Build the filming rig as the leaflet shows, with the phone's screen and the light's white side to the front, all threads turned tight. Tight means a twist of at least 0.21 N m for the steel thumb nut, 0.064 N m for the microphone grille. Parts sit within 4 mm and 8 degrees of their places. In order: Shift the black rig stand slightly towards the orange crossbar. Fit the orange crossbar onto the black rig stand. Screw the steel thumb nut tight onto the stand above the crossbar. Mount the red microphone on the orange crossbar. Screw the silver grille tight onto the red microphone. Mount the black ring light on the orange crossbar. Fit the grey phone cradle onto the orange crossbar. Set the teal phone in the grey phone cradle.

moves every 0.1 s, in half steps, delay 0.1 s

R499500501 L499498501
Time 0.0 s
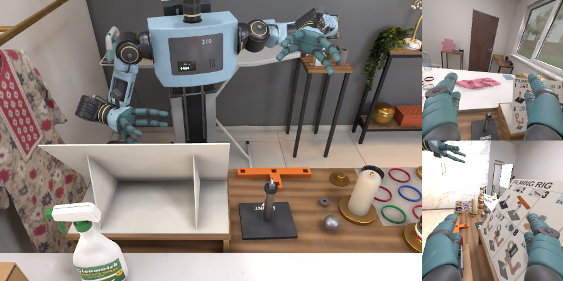C538 R454627427591507459460488409112t519434631i519566631m481566631r481434631e400668512 L558580433473507404405480525112t519566631i519434631m481434631r481566631e608600549

B501503497
B504512491
L500500503 B507524482
R507498501 B511537472
B515547464
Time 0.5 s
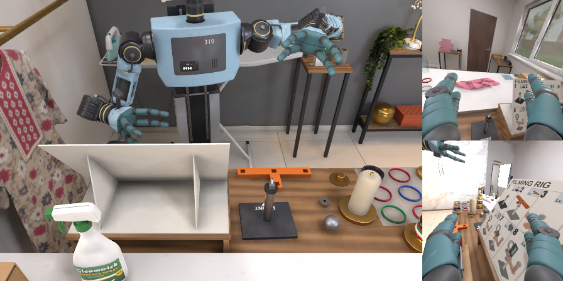C538 R456627427589507455456488411112t519434631i519566631m481566631r481434631e408668514 L560579429469507405406480529112t519566631i519434631m481434631r481566631e617600542

B518554459
B520558455
B520561453
B520561453
B519558456
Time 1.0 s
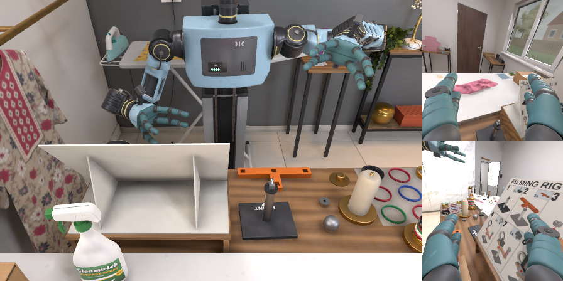C538 R469627427580507441442488419112t519434631i519566631m481566631r481434631e435668521 L573580412454507412412480544112t519566631i519434631m481434631r481566631e646601515

B517552460
B514544466
B511533473
B507522482
B503510492
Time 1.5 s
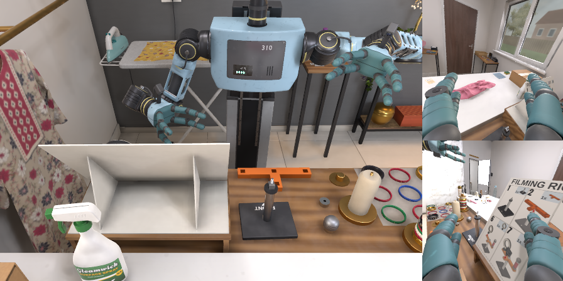C538 R478627425573507432433488427112t519434631i519566631m481566631r481434631e454668523 L579580399444507417418480554112t519566631i519434631m481434631r481566631e663601492

hold
hold
hold
hold
hold
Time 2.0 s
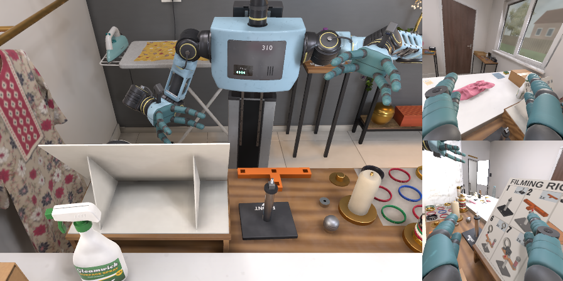C538 R478627426573507432433488427112t519434631i519566631m481566631r481434631e454668523 L578580399444507417418480554112t519566631i519434631m481434631r481566631e663600492

hold
hold
hold
R499496501 L499496504
R499488501e500488500 L500488503e500490497
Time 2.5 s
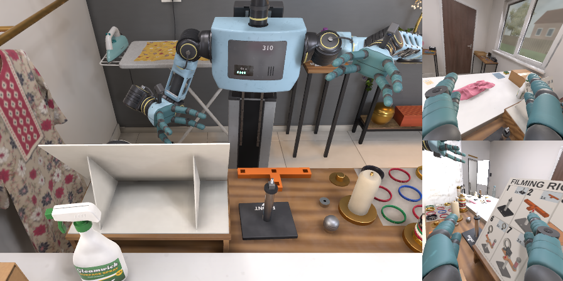C538 R478627426573507432433488427112t519434631i519566631m481566631r481434631e454668523 L578580399444507417418480554112t519566631i519434631m481434631r481566631e663600492

R500472503e500474500 L500472503e499474499
R500456503e500458500 L499456501e500460497
R500440503e497448497 L500440503e498454493
R500434503e494444495 L500432503e498452490
R499436501e496444496 L500436503e498450493
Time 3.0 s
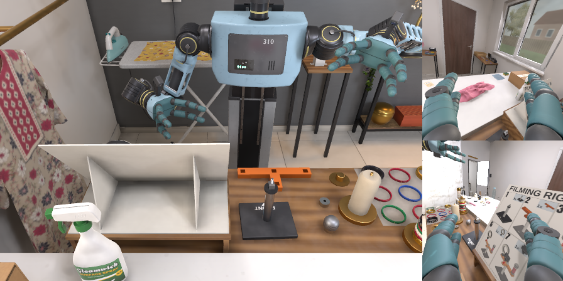C538 R478618426573507432433488427112t519434631i519566631m481566631r481434631e453660523 L579571399444507417418480554112t519566631i519434631m481434631r481566631e663593492

R499442501e499444499 L499442501e498448496
R499446501e501444501 L499446501e500444500
R500444503e501444501 L500442503e500444500
R500444503e501444501 L500444503e500444500
R500442503e500444500 L500442503e499444499
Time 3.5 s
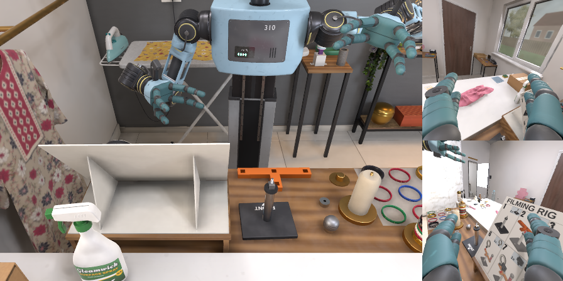C538 R478605426573507432433488427112t519434631i519566631m481566631r481434631e453648522 L579558399444507417418480554112t519566631i519434631m481434631r481566631e663582491

R500442503e500444500 L500442503e500444497
R500444503e500444500 L499442504e499444499
R500448503e501446501 L499448504e500444503
R499460501e506448505 L499458504e502442507
R499474501e507466504 L500474503e502458507
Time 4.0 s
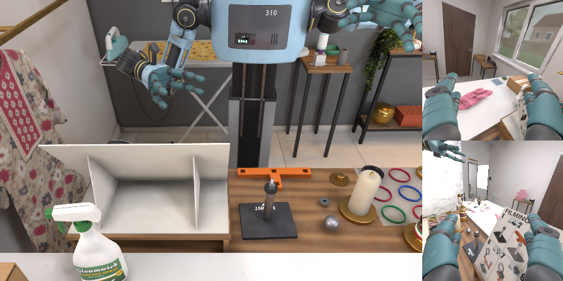C538 R478596426573507432433488427112t519434631i519566631m481566631r481434631e453637523 L578548399444507417418480554112t519566631i519434631m481434631r481566631e663570492

hold
hold
hold
R512516490511504499500t500503500i500497500m500497500r500503500 L490520502507500498500t500497500i500504500m500504500r500496500
R530536476526510502500t500512500i500488500m500488500r500512500 L479544502513500495500t500488500i500512500m500512500r500488500
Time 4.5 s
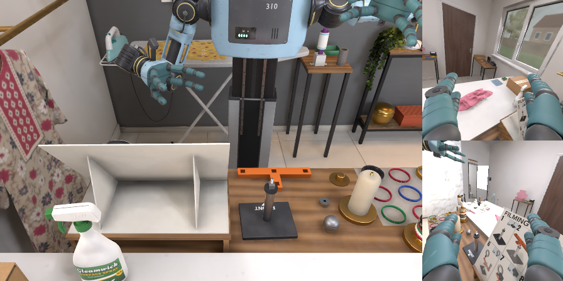C538 R478595425573508432433489427112t519435631i519565631m481565631r481435631e454635523 L578547398444508417418480554112t519565631i519435631m481435631r481565631e663568492

R553568456550520502500t500512500 L463582502527498492500t500488500i500512500m500512500r500488500
R571592446571530502500t500511500i500489500m500489500r500511500e493496466 L452610499539498487500t500489500i500511500m500511500r500489500e477556433
R580616462588546502500t500511499i500490499m500490499r500510499e510502466 L443630500550496481500t500489500i500511500m500511500r500489500
R582628493596558504500t500511500i500489500m500489500r500511500e533510470 L438638500557496479500t500489500i500511500m500511500r500489500
R575630536598572505500t500511500i500489500m500489500r500511500e553518486 L436638502563494476500t500489500i500511500m500511500r500489500
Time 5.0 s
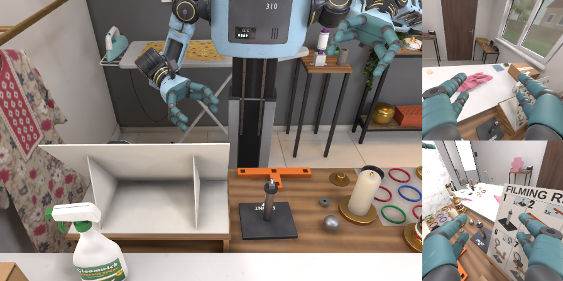C538 R492615417557543430418519446077t519454631i519548631m481548631r481452631e455635519 L569570398447534422415474546077t519546631i519452631m481452631r481547631e658579479

R567622569595584505500t500512500i500488500m500488500r500512500e552516490 L435636503565492473500t500489500i500511500m500511500r500489500
R557608595587592509500t500512500i500489500m500489500r500511500e496498475 L434634505567490471500t500489500i500511500m500511500r500489500
R550598608578596512500t500506500i500489500m500489500r500511500e419460432 L435634503568488470500t500488500i500511500m500511500r500489500
R537596620569598517500t500505500i500495500m500495500r500505500e387432389 L433636499566486469500t500489500i500512500m500512500r500488500
R522596628560600520500t500503500i500495500m500495500r500505500e418434379 L432636498566484469500t500494500i500506500m500506500r500495500
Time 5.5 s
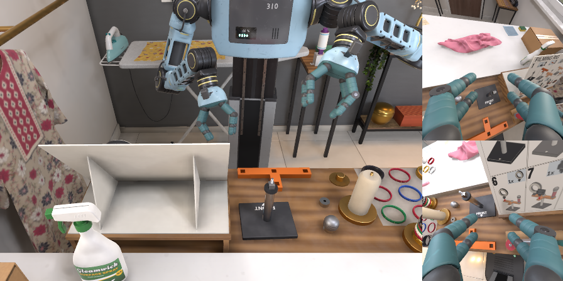C538 R505639435513584448405527518049t519468631i519533631m481533631r481467631e451632510 L557599398462575445407473526044t519528632i519468632m481468632r481532632e640589458

R509588624548590522500t500504499i500495499m500495499r500505499e463450398 L436628499561484469500t500497500i500506500m500506500r500494500
R507572614535574521500t500512497i500482496m500482496r500518496e476438389 L445614501552486472500t500496499i500505499m500505499r500495499
R505562599528558520500t500504499i500494499m500494499r500506499e478422382 L452608502545488474500t500492498i500512497m500512497r500487497
R496558570519542518500t500497501i500502501m500502501r500497501e477426403 L448614501545486474500t500500499i500502500m500502500r500498500
R486556539513528512500e485448443 L442628498545486471500t500503500
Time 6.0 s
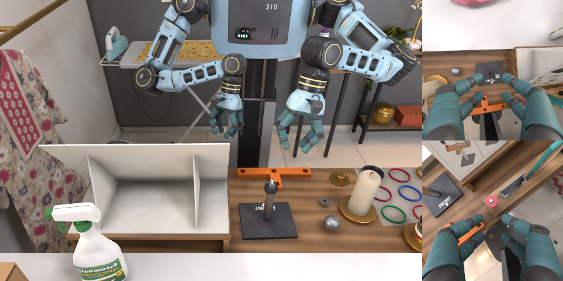C538 R506655457479593471426504567033t519475630i519524630m481524630r481476630e444619488 L545625397484596477401485508026t519521630i519479630m481479630r481521630e618593446

R485538516509516505500r500495501e490474475 L442634498541486473500t500504501r500504501
R492520506 L449628500536488476500
L467602500522492485500
Ri500501500m500501500 L485574502512496492500
L499542501
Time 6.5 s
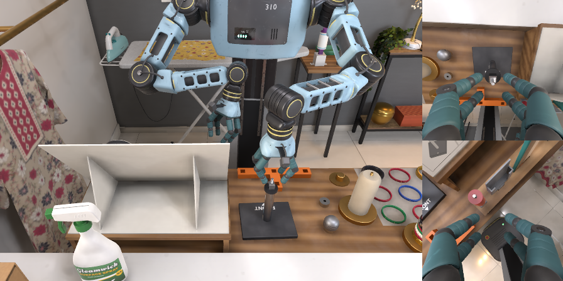C538 R504660459475594476431500572041t519471631i519528631m481528631r481471631e443616485 L536649397500600500400500499033t519525631i519476631m481476631r481525631e598597444

hold
hold
hold
hold
hold
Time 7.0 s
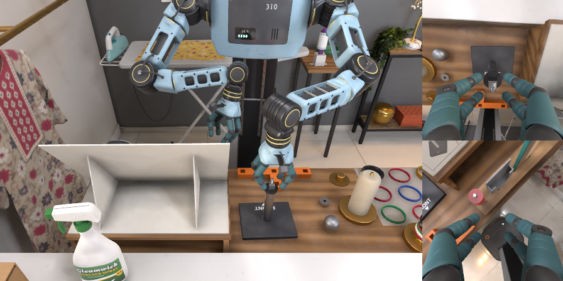C538 R504660459475594476431500572042t519471631i519529631m481529631r481471631e443616485 L536651397500600500400500499033t519525631i519476631m481476631r481525631e597598444

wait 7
R502498504 L502498504
hold
hold
L502498504
hold
hold
hold
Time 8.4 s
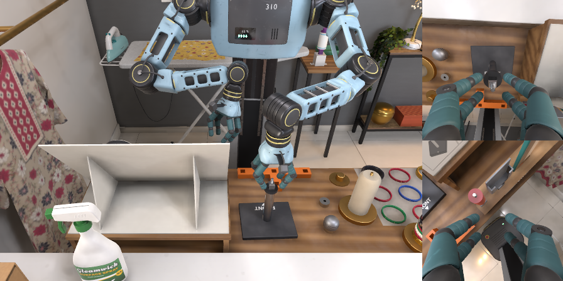C538 R504659460475594476431500572042t519471631i519529631m481529631r481471631e443616485 L537651397500600500400500499033t519525631i519476631m481476631r481525631e598598444

L500512500
L501526499
L501542499499500499500
L500550500
L501548501
L501538501
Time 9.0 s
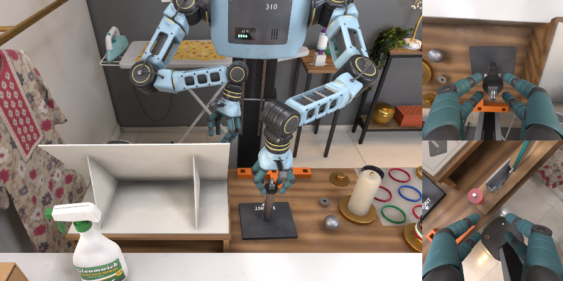C538 R504659459475594476431500572042t519471631i519529631m481529631r481471631e443616485 L536658397500600500400500499033t519525631i519476631m481476631r481525631e596600445

L501522501
hold
hold
Lt500495500i500506500m500506500r500495500
hold
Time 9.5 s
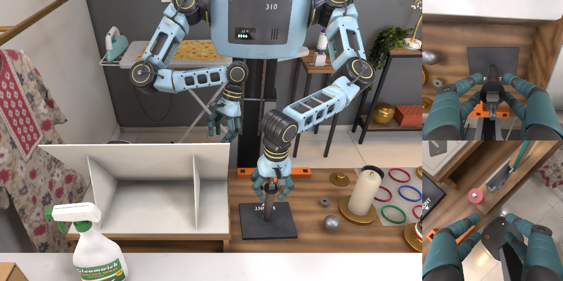C538 R504659460475594476431500572042t519471631i519529631m481529631r481471631e443616485 L537662397500600500400500499033t519525631i519476631m481476631r481525631e595601446

Lt500495500i500506500m500506500r500495500
Lt500495500i500506500m500506500r500495500
Lt500495500i500506500m500506500r500495500
Lt500495500i500506500m500506500r500495500
Lt500495500i500506500m500506500r500495500
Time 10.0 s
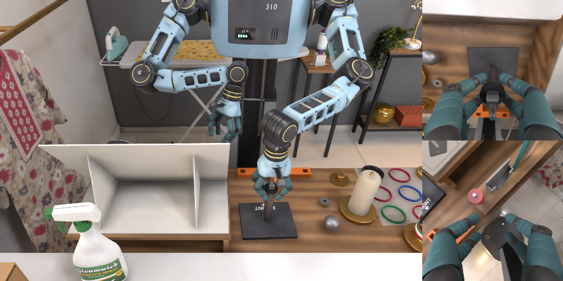C538 R504659460475594476431500572042t519471631i519529631m481529631r481471631e443616485 L537662397500600500400500499015t519516631i519485631m481485631r481517631e595601446

Lt500495500i500506500m500506500r500495500
Lt500495500i500506500m500506500r500495500
Lt500495500i500506500m500501500r500495500
L500500503t500495500i500501499r500495500
Lt500495497i500509495m500511495r500491496
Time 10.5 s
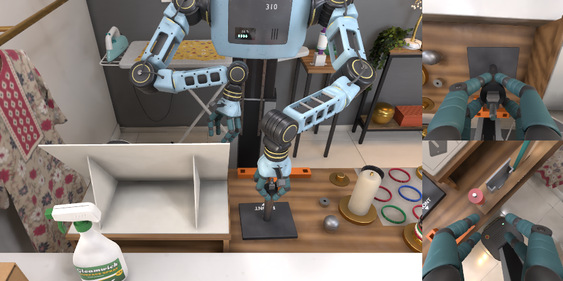C538 R504659459475594476431500572042t519471631i519529631m481529631r481471631e443616485 L537662397500600500400500499001t519509632i519492632m481490632r481511632e595601446

Lt500486492i500525485m500527485r500477487
Lt500478486i500536474m500538473r500466476
Lt500477485i500536472m500536472r500466474
Li500534473m500534473r500467475
Lt499479486
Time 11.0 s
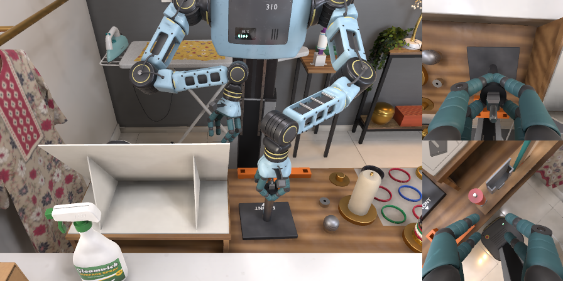C538 R504659459475594476431500572042t519471631i519529631m481529631r481471631e443616485 L537663397500600500400500499000t519506629i519496629m481496630r481506629e596601446

hold
Lt499479487
Lm500533474
hold
L500488503
L500478503
L503468506
L508460512m500534473r500467475
L517458523499502501500
L526466537
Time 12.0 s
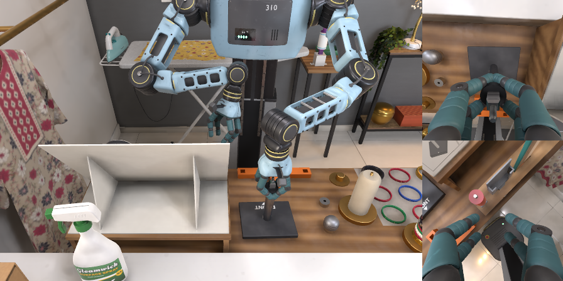C538 R504660459475594476431500572042t519471631i519529631m481529631r481471631e443616485 L538660397500600500400500499000t519506629i519496629m481496630r481506629e598601445

L533464544500504500500
L533474544500504500500
L527482533
L517500520
L505508510
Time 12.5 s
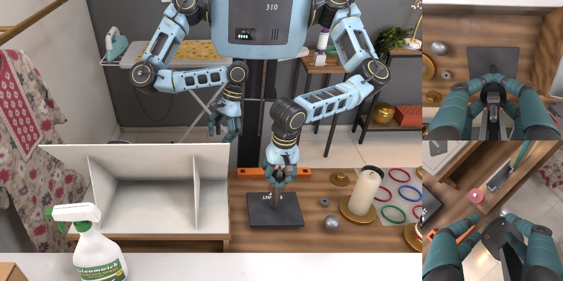C538 R504659459475594476431500572042t519471631i519529631m481529631r481471631e443616485 L544659404500600499400500501000t519506629i519496629m481496630r481506629e607602447

L499508504
L497502503
hold
L500488506
hold
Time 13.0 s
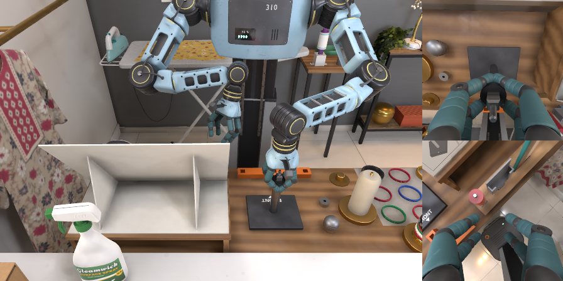C538 R504659459475594476431500572042t519471631i519529631m481529631r481471631e443616485 L543662404500600500400500501000t519506629i519496629m481496630r481506629e607604448

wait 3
L500496506t500483490i500527481m500527481r500474482
Lt500494497i500510495m500510495r500490495
L502494504t500501500i500499500m500499500r500501500
Lt500503500i500497500m500497500r500503500
Lt500504500i500495500m500495500r500504500
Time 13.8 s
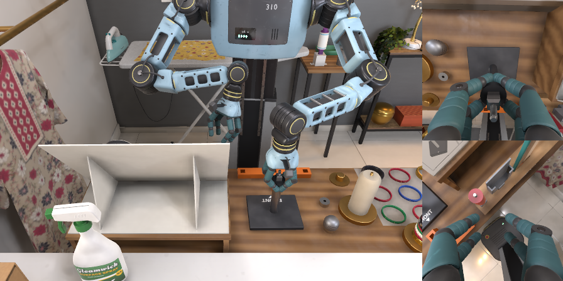C538 R504659459475594476431500572042t519471631i519529631m481529631r481471631e443616485 L543662404500600499400500501000t519508629i519494630m481494630r481509630e607604448

Lt499517501i500481500m500481500r500516500
Lt499519501i500479500m500479500r500519500
Lt499514501i500484500m500485500r500514501
Lt500503500i500495500m500495500r500505500
Lr500499501
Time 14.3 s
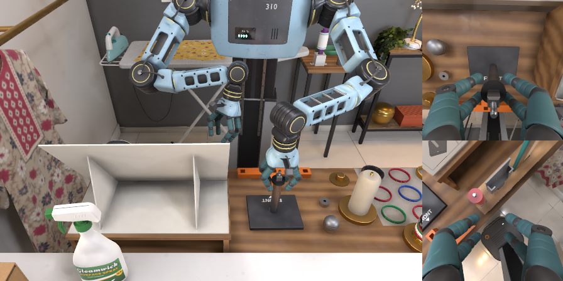C538 R504659460475594476431500572042t519471631i519529631m481529631r481471631e443616485 L543662405500600499400500501038t518527631i519473631m481474630r481527631e607603448

Lt500498500
Li500501501
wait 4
L500498503
hold
L500496503
hold
hold
hold
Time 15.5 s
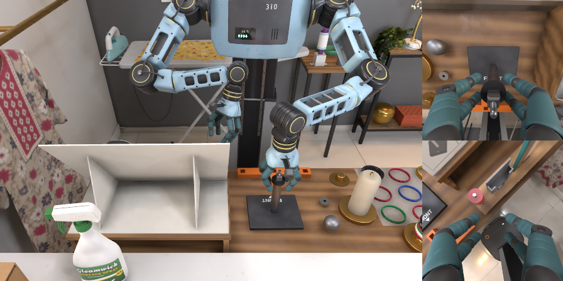C538 R504659460475594476431500572042t519471631i519529631m481529631r481471631e443616485 L543662405500600499400500501035t519525631i519474631m481474631r481525631e607603448

L501494501
L500472503
L502446507t500506501i500494500m500495501r500506500
L505424524494502503500
L512426549486502506500t500504500
L521474581474500514500e585520537
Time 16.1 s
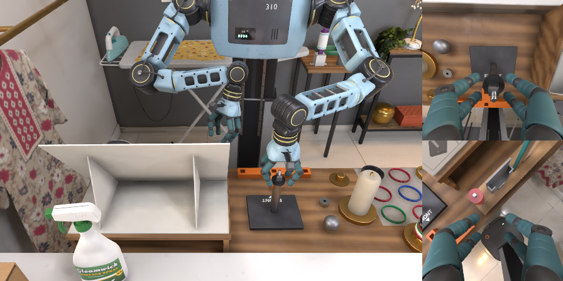C538 R504659459475594476431500572042t519471631i519529631m481529631r481471631e443616485 L544653406499600498400499502044t519530631i519470631m481471631r481529631e611601447

L526536608468500520500
L527588619482500514500
L525614615501502501500
L519626598522500490500
L514628577532500483500
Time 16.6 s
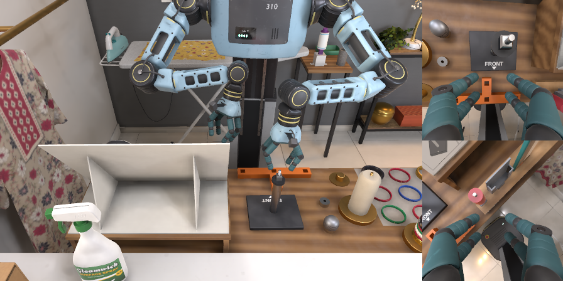C538 R505659460475594476431500572042t519471631i519529631m481529631r481471631e443616485 L548664427492599485400493502045t519531631i519469631m481470631r481530631e625610458

L508612551528500485500
L506584529
L503550514
hold
hold
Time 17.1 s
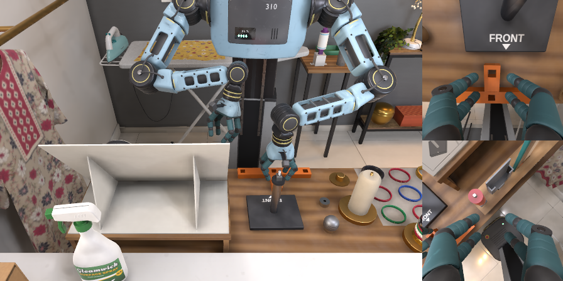C538 R504659459475594476431500572042t519471631i519529631m481529631r481471631e443616485 L550683435500600500400500502045t519531631i519469631m481470631r481530631e621615461

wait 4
L499498501
hold
hold
hold
L500516500
L501532499503502500500
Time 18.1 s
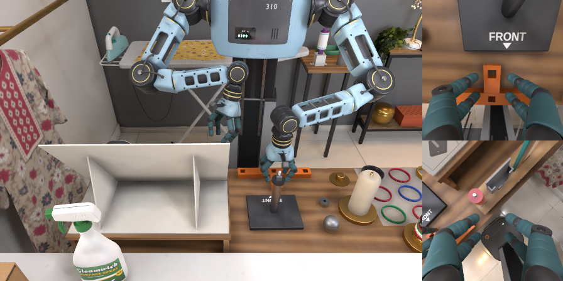C538 R504659460475594476431500572042t519471631i519529631m481529631r481471631e443616485 L550684435500600500400500502045t519531631i519469631m481470631r481530631e621615461

L501544499
L503542500
L501530501
hold
hold
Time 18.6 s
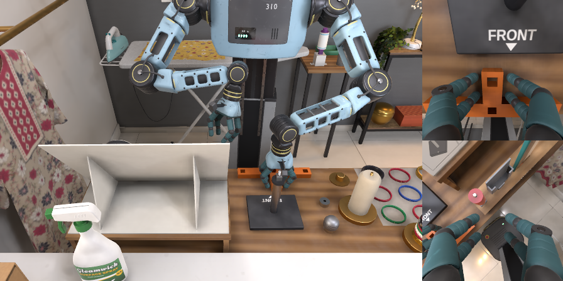C538 R504659459475594476431500572042t519471631i519529631m481529631r481471631e443616485 L550691435500600501400500503045t519531631i519469631m481470631r481530631e619617461

Lt500494500i500506500m500507500r500494500
Lt500497500i500505499m500505499r500496499
Lt500488497i500519495m500519495r500481495
Lt500495500i500505500m500506500r500495500
Lt500499501i500500501m500498501r500502501
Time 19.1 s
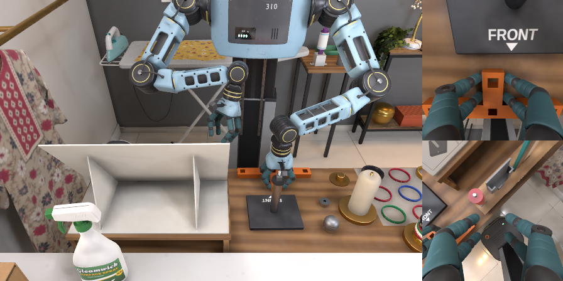C538 R504659459475594476431500572042t519471631i519529631m481529631r481471631e443616485 L550691435500600501400500503030t519524630i519477630m481477631r481524630e619617461

Lt500491498i500514496m500515495r500485496
Lt500480492i500531486m500532485r500468486
Lt500474487i500540477m500541476r500460477
Lt500475488i500539478m500539477
hold
Lt500476489r500462478
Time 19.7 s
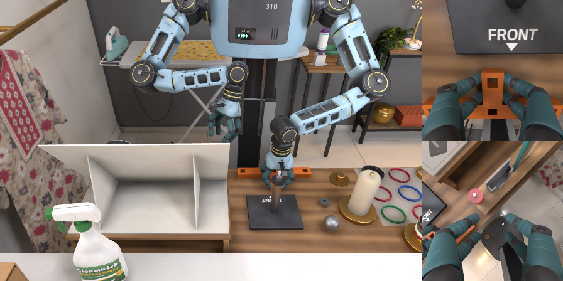C538 R504659460475594476431500572042t519471631i519529631m481529631r481471631e443616485 L550691435500600501400500503027t519522630i519478630m481478630r481522630e619617461

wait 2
L499476501499494501500
L499450499499482501500
L494414492499456501500
L491390486500430500500
L488376481500408500500
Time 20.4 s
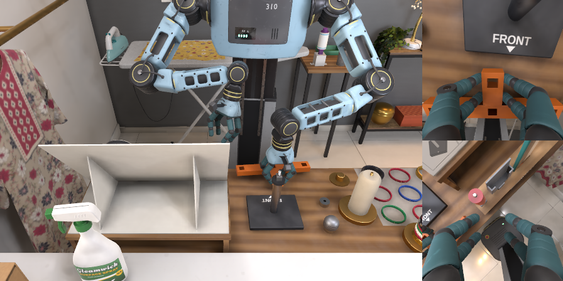C538 R504659459475594476431500572042t519471631i519529631m481529631r481471631e443616485 L549680434499600500401499483027t519522630i519478630m481478630r481522630e620615460

L488376478501398499500
L486384477501394499500
L486390477500392500500
L486396477500392500500e477476471
L488400478500392500500e485450457
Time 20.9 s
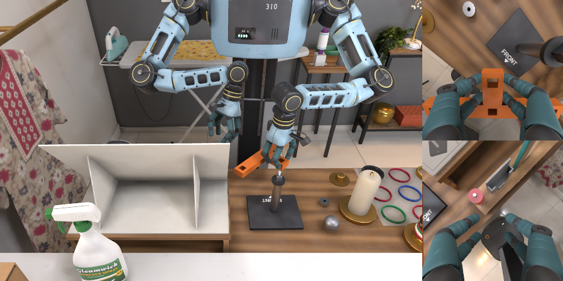C538 R504659459475594476431500572042t519471631i519529631m481529631r481471631e443616485 L547657428499600500439499421027t519522630i519478630m481478630r481522630e617612457

L488404478500392500500e490426445
L486406477500392500500e493414445
L488408475500392500500e492410449
L488406475501392501500e491410457
L486406474501392501500e486414462
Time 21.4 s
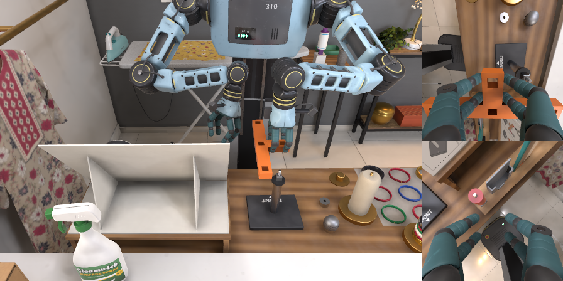C538 R504659459475594476431500572042t519471631i519529631m481529631r481471631e443616485 L544638423500600499510499401027t519522630i519478630m481478630r481522630e616596447

L486406471500392503500e483416468
L483408465499392501500e479416473
L484418461499392501500e478418477
L490468466499392501500e485448487
L499528477500394503500e497490497
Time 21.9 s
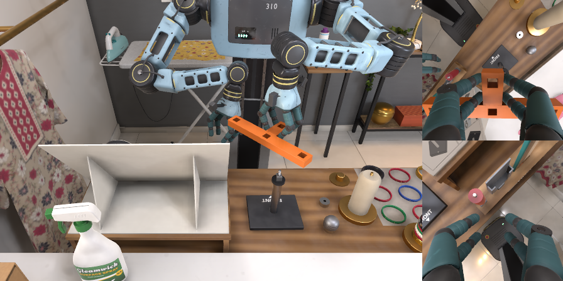C538 R504659460475594476431500572042t519471631i519529631m481529631r481471631e443616485 L541622415500600499581499442027t519522630i519478630m481478630r481522630e612580441

L510584495500396503500e512530508
L516608509499400501500
L516604518499422501500e519558518
L512582516499446501500e511550515
L506550511499472501500
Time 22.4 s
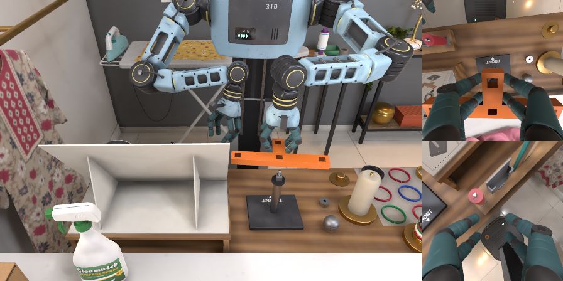C538 R504659459475594476431500572042t519471631i519529631m481529631r481471631e443616485 L543640416500600499600500493027t519522630i519478630m481478630r481522630e615588443

hold
L500506503
Lt500477490m500539477
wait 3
L500502503496500502500
L499510504
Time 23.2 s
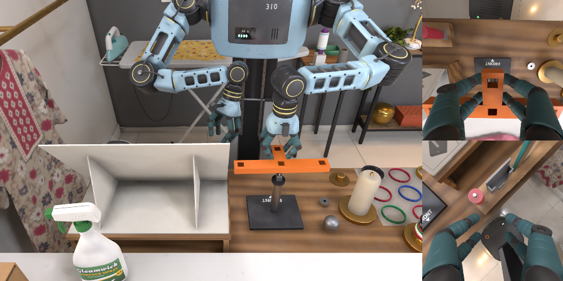C538 R504659459475594476431500572042t519471631i519529631m481529631r481471631e443616485 L543643416500600499600500499027t519522630i519478630m481478630r481522630e615590444

L499520504496500502500
L499528504
L500536503499500501500
L501538501
L501534501
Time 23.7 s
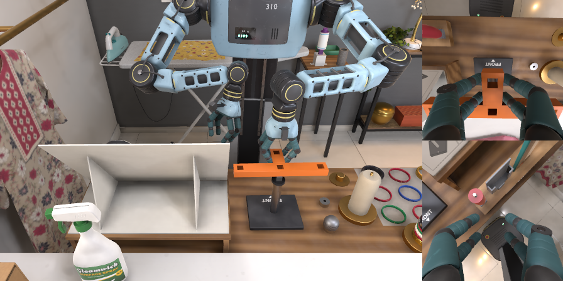C538 R504659459475594476431500572042t519471631i519529631m481529631r481471631e443616485 L543649417499600497600501499027t519522630i519478630m481478630r481522630e615593445

L500528503
hold
L501508501
hold
hold
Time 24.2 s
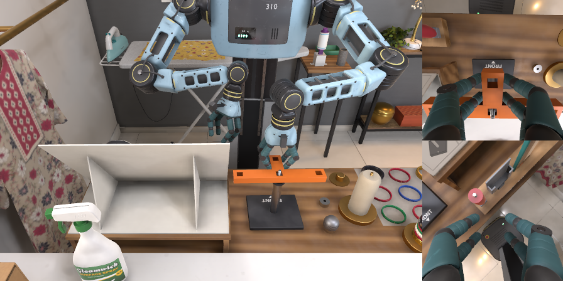C538 R504659459475594476431500572042t519471631i519529631m481529631r481471631e443616485 L543653417498600497600502499027t519522630i519478630m481478630r481522630e615594446

hold
L499498501t500482494i500531485m500531485r500469485
Lt500494499i500511497m500511497r500489497
Lt500501500i500499500m500499500r500501500
Lt500503500i500497500m500497500r500503500
Lt500504500i500495500m500495500r500504500
Lt500507500i500493500m500493500r500507500
hold
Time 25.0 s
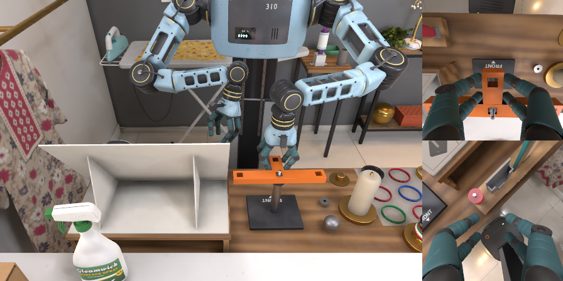C538 R504659459475594476431500572042t519471631i519529631m481529631r481471631e443616485 L543653417498600497600502499036t519526630i519474631m481474631r481526631e615594446

Lt500503501r500504500
Lt500501501
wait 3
L501494501t500499500i500501500m500501500r500499500
L502472504t500494499i500508499m500508499r500492499
L506450508500506500500t500499500i500501500m500501500r500499500
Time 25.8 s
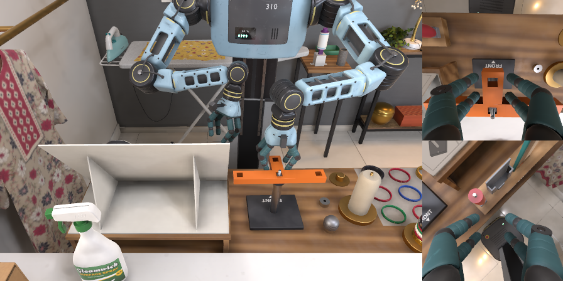C538 R504659459475594476431500572042t519471631i519529631m481529631r481471631e443616485 L543653417498600497600502499044t519530631i519470631m481470631r481530631e615594446

L526448531494538500500t500493498i500510498m500510498r500490498
L549462556487574499500t500502501i500498501m500498501r500502501
L567490572476602497500t500502501
L574510576469614496500
L574526567466618493500
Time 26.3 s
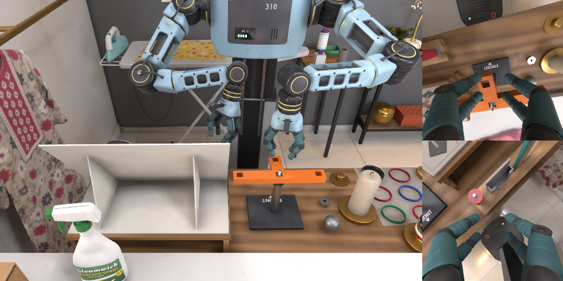C538 R504659459475594476431500572042t519471631i519529631m481529631r481471631e443616485 L550646424496599489592499460039t519528631i519473631m481473631r481527631e629590450

L571536559465620487500m500499500e590482558
L569542546467620480500e578480557
L565546538469620475500e566480555
L565550527476620470500
L563552517483618465500
